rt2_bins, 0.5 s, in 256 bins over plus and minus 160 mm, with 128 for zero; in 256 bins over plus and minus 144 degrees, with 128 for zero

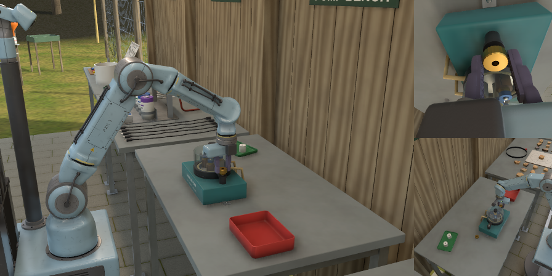R 574 9 115, 0 0 -100, -99 -11 0, 29. Base. Camera 91 -1230 671, 30 90 -32, 95 -32 -1

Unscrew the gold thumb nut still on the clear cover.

0 120 137 128 128 128 182 182 128 128 128
